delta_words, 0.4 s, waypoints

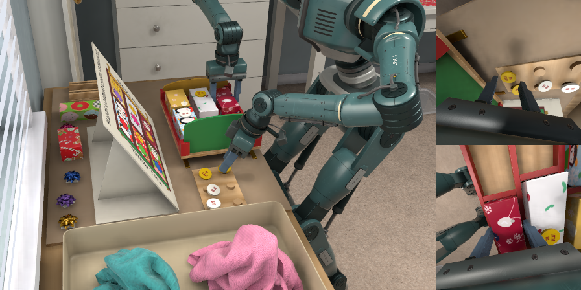R 48 739 1329, 0 100 1, -96 0 -28, 61. L 50 768 1050, -43 90 10, -24 -1 -97, 45. Base. Camera 817, 2 56 83, 100 -4 0

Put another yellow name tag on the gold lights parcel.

R right 0 L right 1 down 15 tipaway 0 B500500500
